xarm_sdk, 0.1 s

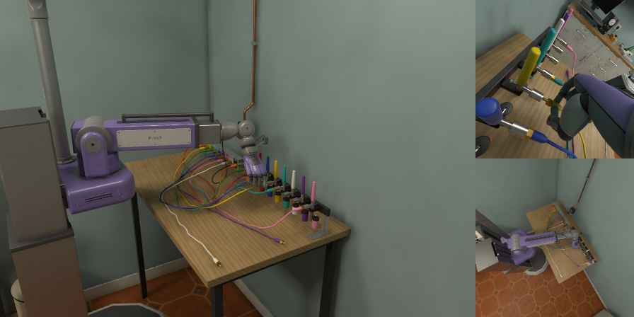R 581 -248 100, 6 12 -99, -14 -98 -13, 0, tips 17 38 104, 19 57 103, 7 33 70, -8 28 65, -16 31 56. Base. Camera -190 -1332 742, 49 79 -36, 85 -53 0
arm.set_servo_cartesian([580.6, -247.7, 100.4, -172.5, -2.3, -8.5])
arm.set_gripper_position(0)
arm.move_thumb(17.2, 37.8, 104.0)
arm.move_index(19.4, 56.8, 102.6)
arm.move_middle(6.9, 32.6, 69.9)
arm.move_ring(-7.8, 28.3, 64.6)
arm.move_little(-16.5, 30.8, 56.4)
base.move(0.0, 0.0, 0.0)

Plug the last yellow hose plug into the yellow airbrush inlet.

arm.set_servo_cartesian([585.2, -248.3, 100.7, -172.5, -2.3, -8.5])
arm.move_thumb(21.7, 61.5, 84.7)
arm.move_index(24.2, 35.6, 84.7)
arm.move_middle(6.9, 32.2, 70.6)
arm.move_ring(-8.1, 28.5, 63.5)
arm.move_little(-15.8, 30.9, 57.3)
